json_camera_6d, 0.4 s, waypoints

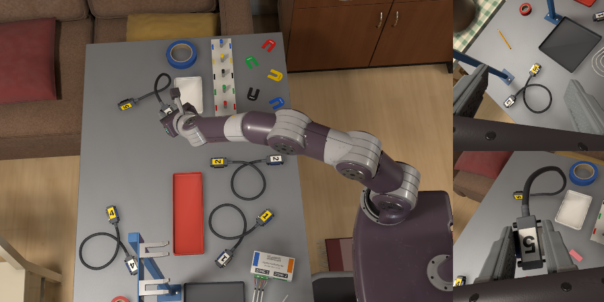R -167 -112 1639, -42 -27 87, 81 -55 21, 34. L 78 528 1267, -59 2 81, 76 -33 56, 94. Base. Camera 1781, -2 -41 -91
{"right": {"position": [-0.167, -0.112, 1.639], "rotation": [-0.422, -0.787, -0.450, 0.806, -0.553, 0.212], "gripper": 0.034}, "left": {"position": [0.078, 0.528, 1.267], "rotation": [-0.275, -0.945, -0.177, 0.760, -0.326, 0.562], "gripper": 0.094}, "base": [0.000, 0.000, 0.000]}

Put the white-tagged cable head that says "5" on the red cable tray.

{"right": {"position": [-0.157, 0.048, 1.658], "rotation": [-0.445, -0.797, -0.408, 0.805, -0.556, 0.207], "gripper": 0.000}, "left": {"position": [0.078, 0.529, 1.267], "rotation": [-0.274, -0.945, -0.179, 0.760, -0.327, 0.562], "gripper": 0.094}, "base": [0.000, 0.000, 0.000]}
